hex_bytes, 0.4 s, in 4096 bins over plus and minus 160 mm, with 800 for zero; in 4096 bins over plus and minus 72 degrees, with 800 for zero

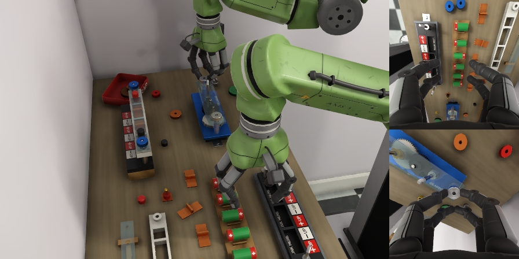R 20 595 907, 0 100 0, -70 0 72, 18, tips 18 -17 146, 18 17 146, -18 6 142, -18 -6 142. L 85 533 441, 0 100 0, -99 0 -17, 55, tips 18 36 146, 18 -36 146, -18 -36 147, -18 36 146. Base. Camera 683, -2 66 75, 100 3 0

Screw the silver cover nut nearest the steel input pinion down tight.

80F83F8048007FE620D6E80275B8398008F385D8008688268007928318008008008008008008E7800800800800800800800800800800800800800800800
